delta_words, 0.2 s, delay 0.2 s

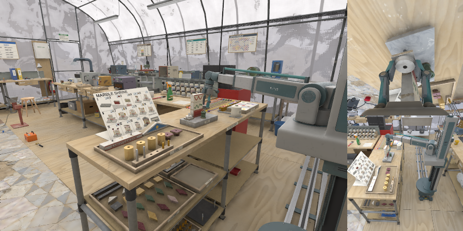R 248 319 1444, -17 98 -9, 49 0 -87, 48. Base. Camera 1294, 0 27 96, 100 0 0

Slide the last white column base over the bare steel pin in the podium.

R down 12 close 9 B500500500
